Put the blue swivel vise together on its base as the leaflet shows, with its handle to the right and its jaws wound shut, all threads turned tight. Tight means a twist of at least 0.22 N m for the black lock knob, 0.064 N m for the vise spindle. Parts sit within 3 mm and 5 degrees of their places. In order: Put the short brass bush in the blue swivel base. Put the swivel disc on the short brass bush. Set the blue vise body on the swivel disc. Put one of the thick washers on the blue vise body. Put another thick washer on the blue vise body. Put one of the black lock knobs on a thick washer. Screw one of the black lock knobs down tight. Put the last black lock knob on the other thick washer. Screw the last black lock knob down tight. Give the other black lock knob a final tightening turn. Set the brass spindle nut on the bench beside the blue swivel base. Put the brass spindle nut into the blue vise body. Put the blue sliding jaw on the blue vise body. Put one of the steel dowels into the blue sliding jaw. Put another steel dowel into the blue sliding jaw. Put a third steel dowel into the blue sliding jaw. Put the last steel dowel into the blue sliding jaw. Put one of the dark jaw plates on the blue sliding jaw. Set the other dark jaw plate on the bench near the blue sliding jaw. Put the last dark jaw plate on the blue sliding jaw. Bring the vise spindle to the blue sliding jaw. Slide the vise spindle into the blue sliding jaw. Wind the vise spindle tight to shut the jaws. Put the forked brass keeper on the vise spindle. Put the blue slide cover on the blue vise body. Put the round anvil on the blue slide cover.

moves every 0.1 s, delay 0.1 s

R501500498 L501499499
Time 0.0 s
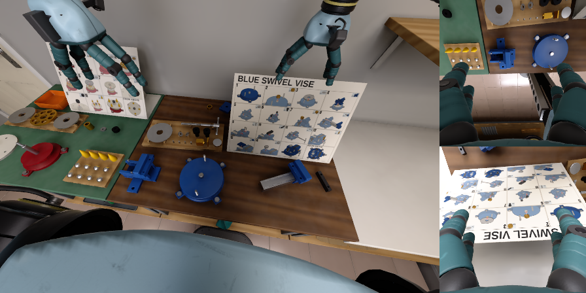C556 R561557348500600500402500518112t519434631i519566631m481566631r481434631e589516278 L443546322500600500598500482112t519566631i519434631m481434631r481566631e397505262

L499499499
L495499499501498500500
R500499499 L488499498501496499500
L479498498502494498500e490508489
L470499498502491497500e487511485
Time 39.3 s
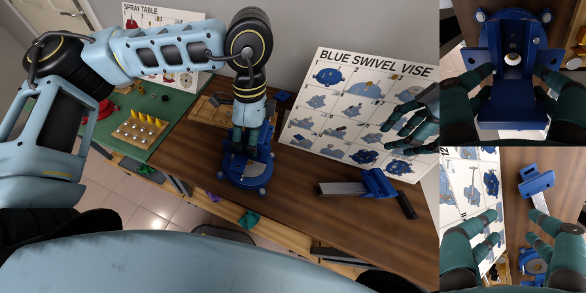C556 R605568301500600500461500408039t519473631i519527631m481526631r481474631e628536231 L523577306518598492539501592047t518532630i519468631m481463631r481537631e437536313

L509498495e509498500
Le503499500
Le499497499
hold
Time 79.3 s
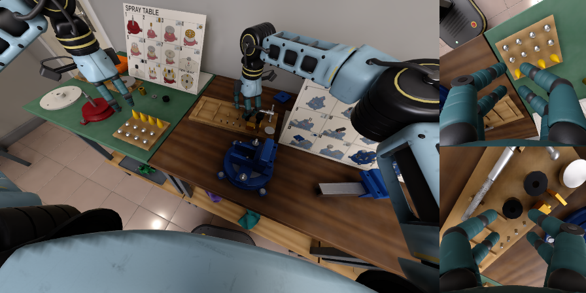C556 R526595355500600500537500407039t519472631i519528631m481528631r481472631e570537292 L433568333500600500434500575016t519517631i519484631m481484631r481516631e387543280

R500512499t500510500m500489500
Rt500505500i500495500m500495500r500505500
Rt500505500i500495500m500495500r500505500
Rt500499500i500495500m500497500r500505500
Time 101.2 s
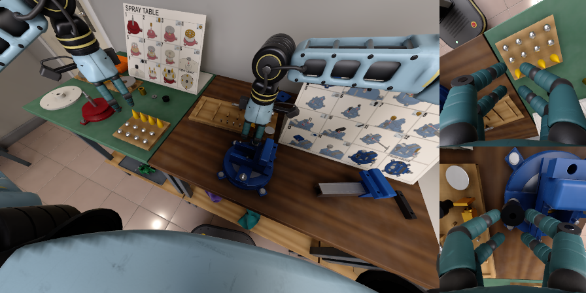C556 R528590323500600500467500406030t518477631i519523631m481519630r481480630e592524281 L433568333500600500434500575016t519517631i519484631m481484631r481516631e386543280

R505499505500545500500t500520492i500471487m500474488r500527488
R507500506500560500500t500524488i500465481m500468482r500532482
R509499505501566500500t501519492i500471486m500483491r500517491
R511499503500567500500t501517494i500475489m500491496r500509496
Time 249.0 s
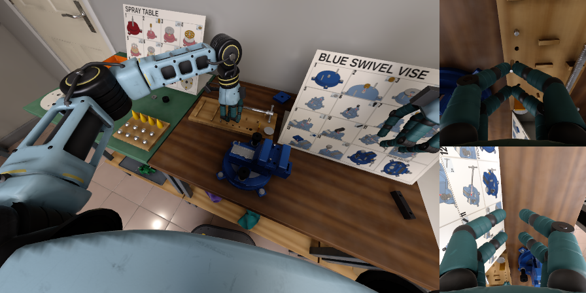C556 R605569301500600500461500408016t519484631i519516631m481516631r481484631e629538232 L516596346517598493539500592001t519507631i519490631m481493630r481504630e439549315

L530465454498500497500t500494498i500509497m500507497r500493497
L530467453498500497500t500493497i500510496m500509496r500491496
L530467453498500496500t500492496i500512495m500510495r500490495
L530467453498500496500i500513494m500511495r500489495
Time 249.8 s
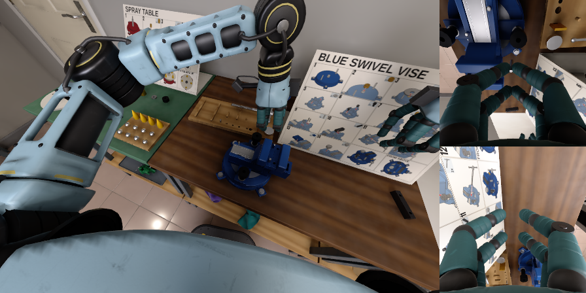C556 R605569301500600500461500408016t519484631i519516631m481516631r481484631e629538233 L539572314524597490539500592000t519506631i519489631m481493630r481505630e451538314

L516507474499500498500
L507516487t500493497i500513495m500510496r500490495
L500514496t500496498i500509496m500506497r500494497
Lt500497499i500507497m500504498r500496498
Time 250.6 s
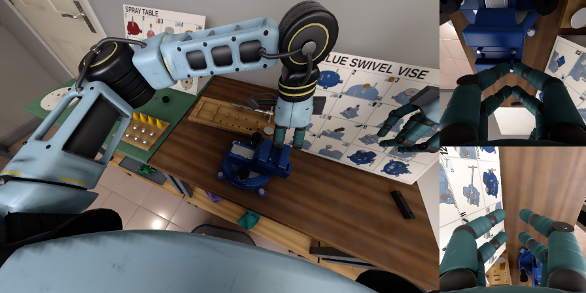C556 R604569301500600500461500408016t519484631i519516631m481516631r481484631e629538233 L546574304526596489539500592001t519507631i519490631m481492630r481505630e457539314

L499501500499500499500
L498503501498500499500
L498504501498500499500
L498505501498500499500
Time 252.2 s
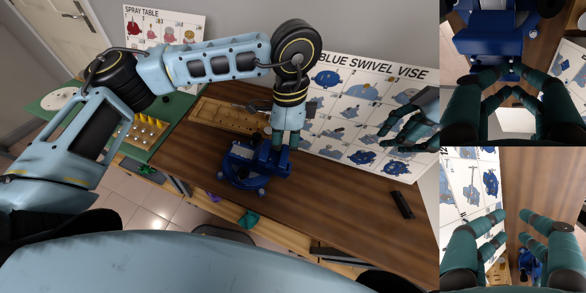C556 R604569301500600500461500408016t519484631i519516631m481516631r481484631e629538233 L546579304528595485540503592001t519507631i519489631m481492630r481505630e456542314

Lt500499500i500502500m500501500r500499500
Lt500501500i500499500m500499500r500501500
Lt500503500i500497500m500497500r500503500
Lt500505500i500495500m500495500r500505500
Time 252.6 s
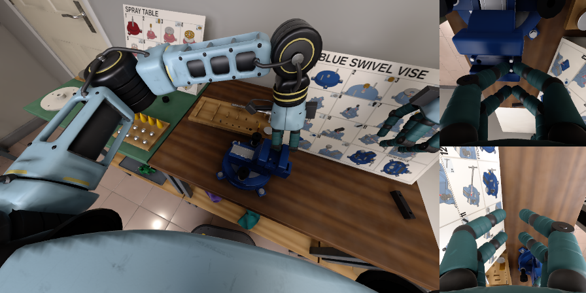C556 R604569301500600500461500408016t519484631i519516631m481516631r481484631e629538233 L546579304528595485540503592003t519508631i519488632m481492631r481506631e456542314

Lt500508499i500493499m500494500r500509500
Li500497499m500495500
Lt500504500m500496500r500506500
L498498499i500501500
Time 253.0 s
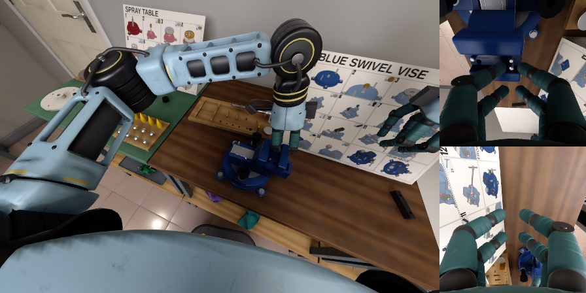C556 R604569301500600500461500408016t519484631i519516631m481516631r481484631e629538233 L546579304528595485540503592016t519515631i519483631m481486631r481513631e456542314

L498489500
L496481503t500501500i500499500m500498500r500502500
L486483515501500501500i500499500
L475491529502500502500
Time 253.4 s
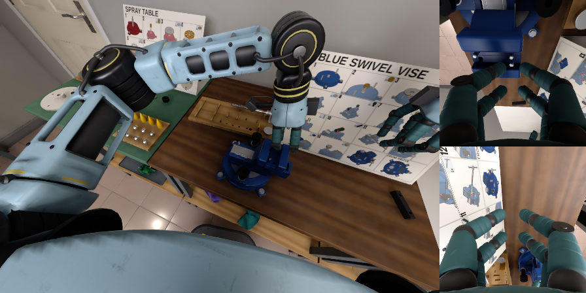C556 R604569301500600500461500408016t519484631i519516631m481516631r481484631e629538233 L546577305527595485540503592016t519516631i519484631m481484631r481516631e456541314

L466503540502499503500
L462512546502500503500
L461517547503500504500
L461519547503500504500
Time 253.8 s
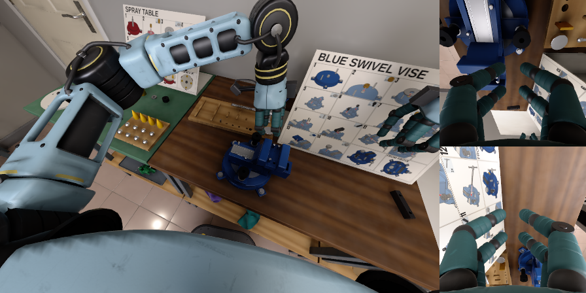C556 R604569301500600500461500408016t519484631i519516631m481516631r481484631e629538233 L535575318525596487539503592018t519517631i519483631m481483631r481517631e448541315

L461519547503500504500
L460519547503500504500
L460519548503500504500
L461520546503500504500
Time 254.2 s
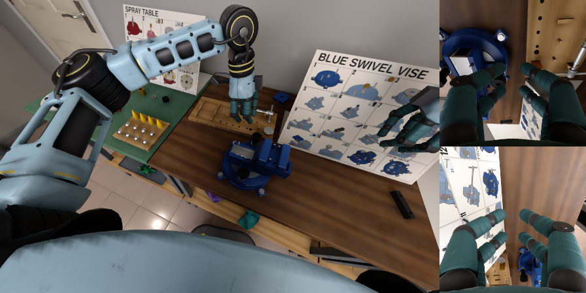C556 R605569301500600500461500408016t519484631i519516631m481516631r481484631e629538233 L521582335521597489539502592018t519517631i519483631m481483631r481517631e439544315

L467526539503500503500
L474532530503500503500
L484533518
L492527508
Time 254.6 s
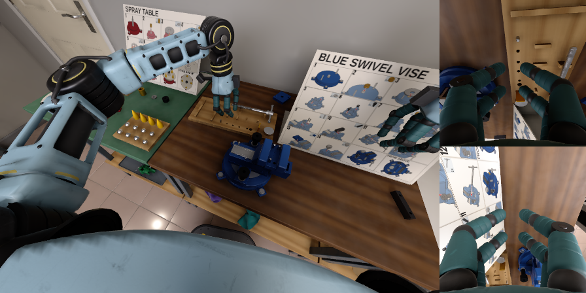C556 R605569301500600500461500408016t519484631i519516631m481516631r481484631e629538232 L509592350517598492540501592018t519517631i519483631m481483631r481517631e435548314

L498517502
L499507499
hold
hold
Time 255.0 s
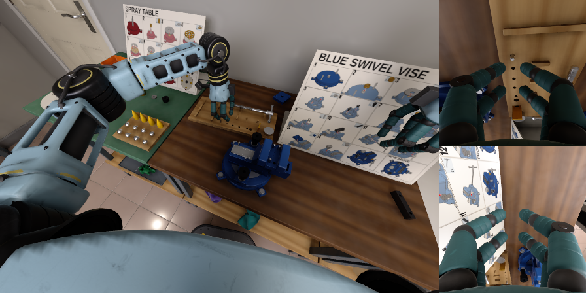C556 R605569301500600500461500408016t519484631i519516631m481516631r481484631e629538232 L507599353516599493540500592018t519517631i519483631m481483631r481517631e434551314

hold
L499506500
L499513499
L499517499
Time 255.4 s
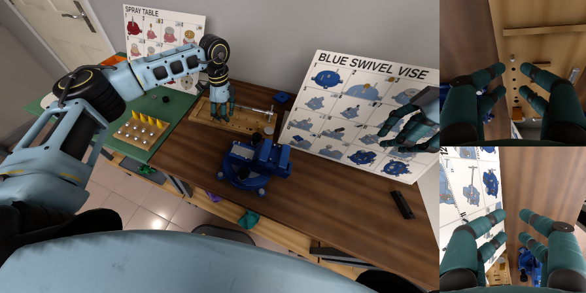C556 R605569301500600500461500408016t519484631i519516631m481516631r481484631e629538233 L507601353516599493539500592018t519517631i519483631m481483631r481517631e434551314

L499517499
L499511499
hold
L499501499
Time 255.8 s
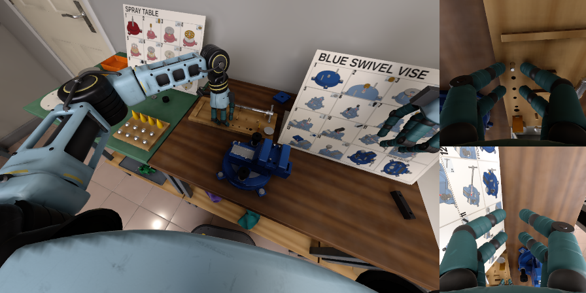C556 R605569301500600500461500408016t519484631i519516631m481516631r481484631e629538232 L507606352516599493540500592018t519517631i519483631m481483631r481517631e434554314

Lt500495500i500505500m500504500r500495500
hold
hold
Lt500495500i500505500m500504500r500495500
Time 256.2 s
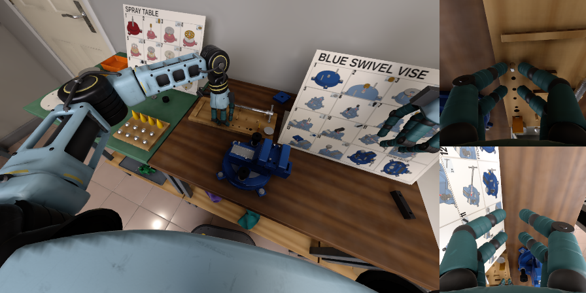C556 R605569301500600500461500408016t519484631i519516631m481516631r481484631e629538233 L507606353516599493540500592012t519514631i519486631m481485631r481514631e434554314

Lt500495500i500505500m500504500r500495500
Lt500495500i500505500m500504500
Lt500495500i500505500m500504500r500495500
Lt499500500i500500499m500504500r500495500
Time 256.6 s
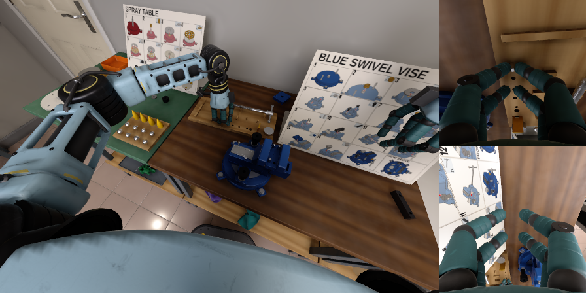C556 R605569301500600500461500408016t519484631i519516631m481516631r481484631e629538233 L507606353516599493540500592003t519510631i519490631m481489631r481509631e434554314

Li500500499m500504500
Lt500501499m500504500
Lt500497499i500503499m500501499r500498499
Lt500494498i500508497m500506497r500493497
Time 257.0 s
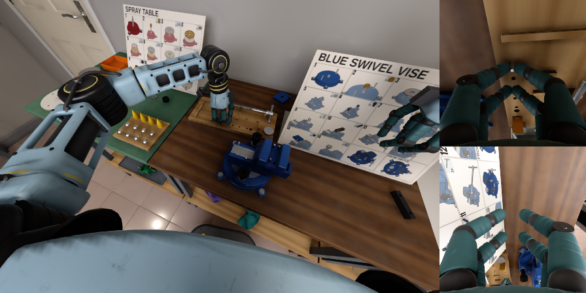C556 R605569301500600500461500408016t519484631i519516631m481516631r481484631e629538233 L507606352515599493539500592004t518509631i519489631m481492631r481506632e434554314

Lt500491497i500513495m500510495r500488494
Lt500491496i500514494m500512494r500487493
L499498499i500514494
L499489499
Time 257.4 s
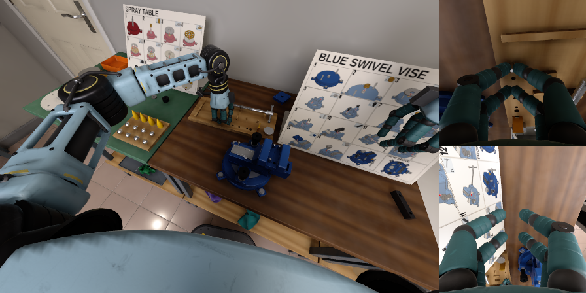C556 R605569301500600500461500408016t519484631i519516631m481516631r481484631e629538233 L507606352516599493539500592001t518507631i519490631m481493630r481504630e434554314

L500478498r500489494
L503465491
L509457481500500499500e501480500
L517459467499500498500e502482500
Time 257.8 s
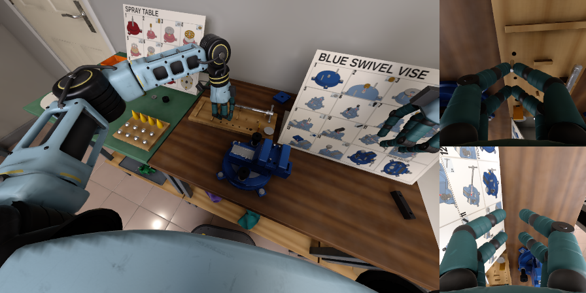C556 R605569301500600500461500408016t519484631i519516631m481516631r481484631e629538232 L508600352516599493539500592001t518507631i519490631m481493630r481504630e434551314

L523466456499500497500e504484500
R499500499e499498501 L527472449498500497500e507489500
L528474447498500497500
L528474446498500497500
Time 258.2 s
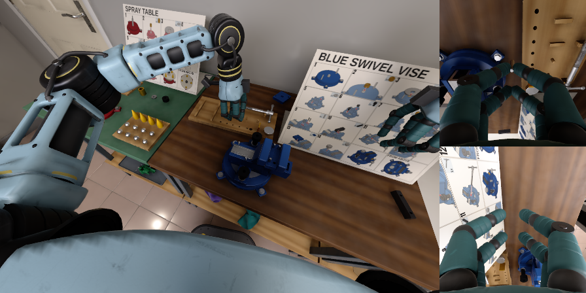C556 R605569301500600500461500408016t519484631i519516631m481516631r481484631e629537232 L517585336519598493539499592001t518507631i519490631m481493630r481504630e435545314

L528475446498500497500
L529474446498500497500
L529474446498500497500
L529474446498500497500
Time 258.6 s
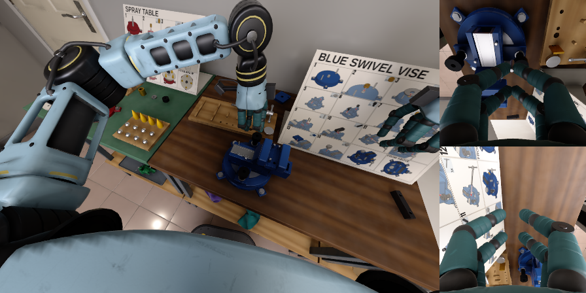C556 R605569301500600500461500408016t519484631i519516631m481516631r481484631e629537232 L526577319522597491539499592001t518507631i519490631m481493630r481504630e440541315

L528476447498500497500
L526486450498501497500
L522498456498501497500
L514512471
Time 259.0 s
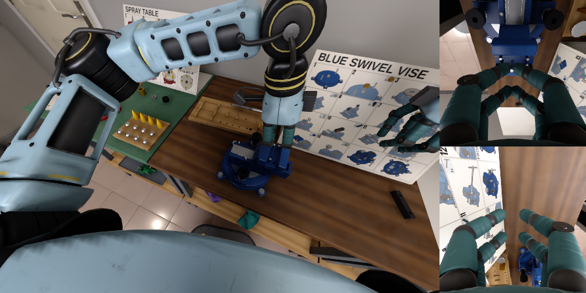C556 R605569301500600500461500408016t519484631i519516631m481516631r481484631e629537233 L538569298525596490539500592001t518507631i519490631m481493630r481504630e450535314

L506519486
L501516496
L499507499500500499500
hold
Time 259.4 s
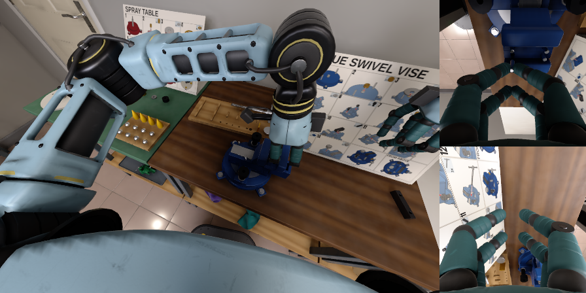C556 R604569302500600500461500408016t519484631i519516631m481516631r481484631e629537232 L541574293526596489539500592001t518507631i519490631m481493630r481504630e453537314

hold
L499500499
L499502500
L498504500499500500500
L498505500
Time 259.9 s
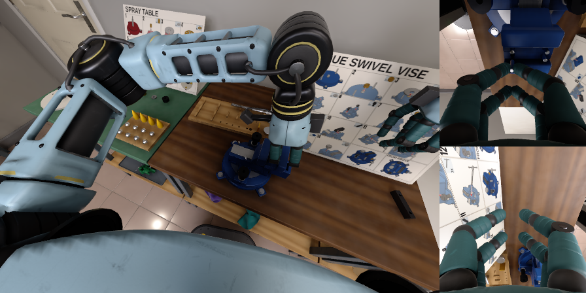C556 R604569302500600500461500408016t519484631i519516631m481516631r481484631e629537233 L541575293527596489539500592001t518507631i519490631m481493630r481504630e453537314

L498505500499500500500
L499504500499500500500
L499504500499500500500
L499503500
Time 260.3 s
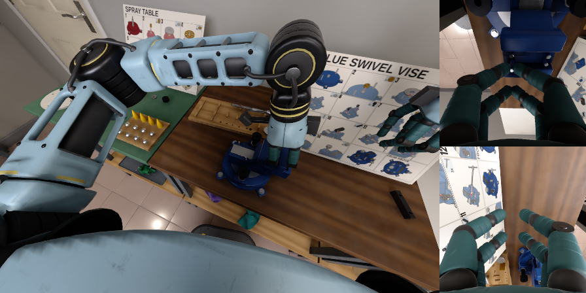C556 R604569302500600500461500408016t519484631i519516631m481516631r481484631e629537232 L541577293526596487539501592001t518507631i519490631m481493630r481504630e453539314

L498503500
L498503499
L499503499
L499503499
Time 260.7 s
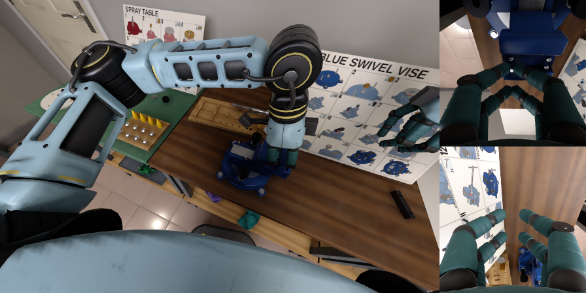C556 R604569301500600500461500408016t519484631i519516631m481516631r481484631e629537232 L541578293526596487539502592001t518507631i519490631m481493630r481504630e452540314

L499503499500500501500
hold
hold
hold
